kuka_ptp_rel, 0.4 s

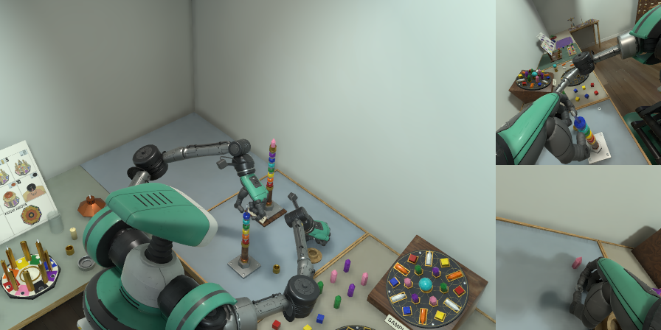R joints 97 21 -83 71 44 -74 88, 729 -76 755, 9 17 -98, 87 -50 -1, 4, tips 18 33 106, 18 60 108, 7 44 67, -10 42 59, -21 40 54. L joints 116 35 -72 94 126 -82 -12, 455 3 997, -32 -3 -95, -11 99 0, 20, tips 16 -22 106, 17 -71 108, 6 -43 74, -10 -42 65, -22 -39 59. Torso joints 110. Base. Camera -437 -871 2257, 55 54 -64, 72 -69 4

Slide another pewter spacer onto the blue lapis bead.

R: PTP_REL {A1 1.14, A2 2.58, A3 1.16, A4 3.99, A5 1.67, A6 -0.70, A7 -3.01}
R: GRIP(0.8)
R: SET_index({index_x -0.5, index_y 1.3, index_z 0.5})
L: PTP_REL {A1 0.92, A2 3.61, A3 -1.89, A4 -5.13, A5 -2.01, A6 0.56, A7 0.29}
L: GRIP(20.2)
L: SET_ring({ring_x 0.0, ring_y 1.0, ring_z 0.3})
